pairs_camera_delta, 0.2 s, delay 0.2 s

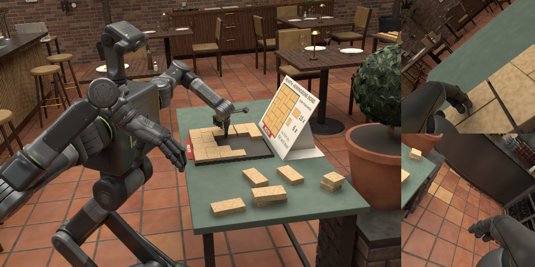R -104 76 916, 7 91 41, 99 -4 -9, 96, tips 15 -12 123, 21 106 124, 4 106 125, -13 107 122, -28 104 102. L 121 -14 1852, 5 80 59, 12 59 -80, 64, tips 15 -7 125, 23 -86 125, 6 -86 125, -10 -40 66, -21 -39 59. Base. Camera 783, -7 -91 -41

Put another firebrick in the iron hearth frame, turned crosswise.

R: position x=+0 y=+0 z=+0 | L: position x=+0 y=-2 z=+2 rotation rx=+0.0 ry=+0.0 rz=-0.1 grip=-2 thumb thumb_x=+0 thumb_y=-1 thumb_z=+0 index index_x=+0 index_y=-2 index_z=+0 middle middle_x=+0 middle_y=-2 middle_z=+0 ring ring_x=+0 ring_y=+0 ring_z=+0 little little_x=+1 little_y=+0 little_z=+1 | base forward=+0 left=+0 turn_left=+0.0
